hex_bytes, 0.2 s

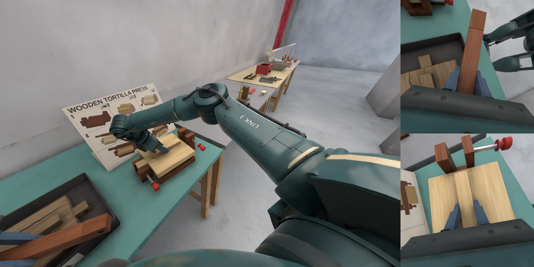R -162 409 439, 42 82 39, 68 0 -73, 30. L -368 378 79, 52 83 21, 38 0 -92, 34. Base. Head -31 37. Camera 493, 0 60 80, 100 0 0

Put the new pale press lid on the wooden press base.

7D67FD82B800800800D42800800800800800800CAF800800800800800
